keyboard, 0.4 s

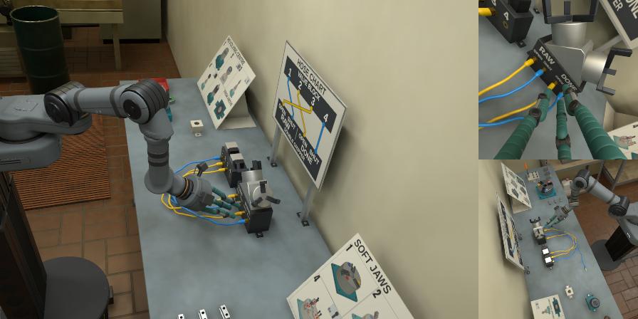R 78 935 881, 74 62 27, 58 -78 23, 29. Base. Camera 1025, 7 63 77, 99 -11 0

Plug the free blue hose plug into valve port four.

> a57 r18 w65 k5 q12 j9 z9
